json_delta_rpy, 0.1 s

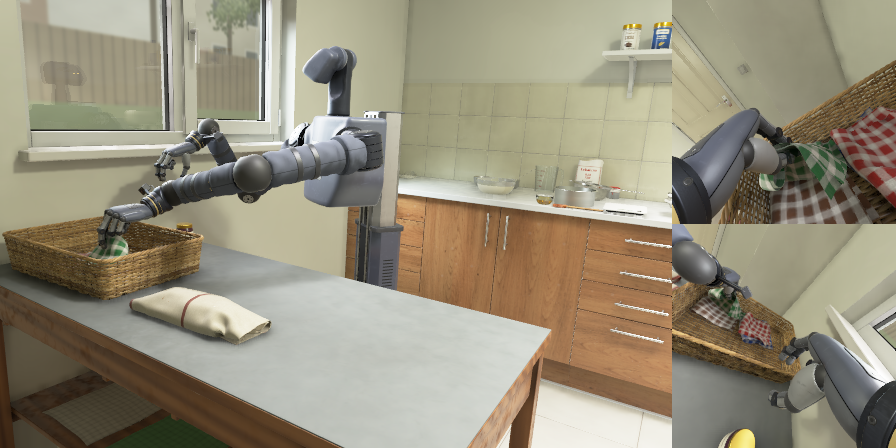R 529 -251 242, 23 10 -97, 90 36 25, 50, tips 15 14 124, 23 79 125, 7 79 125, -10 40 66, -22 39 59. L 731 73 117, 48 8 -88, -76 -46 -46, 0, tips 14 -35 125, 25 -49 125, 6 -50 126, -10 -43 56, -22 -42 51. Base. Camera 702 1490 463, -40 -90 -21, -92 40 4

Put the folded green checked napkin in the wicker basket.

{"left": {"position": {"x": -3.4, "y": -1.4, "z": -3.4}, "rotation": {"roll": -1.2, "pitch": 1.4, "yaw": 0.2}}}
